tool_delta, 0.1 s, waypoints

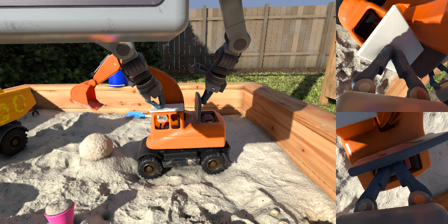R 133 185 739, -31 88 36, 13 -34 93, 0. L -32 190 702, 40 83 39, 75 -54 39, 0. Base. Camera 446, 0 30 95, 100 2 0

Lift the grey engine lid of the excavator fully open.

R504499501500501500500 L497496505500500500500 B500500500
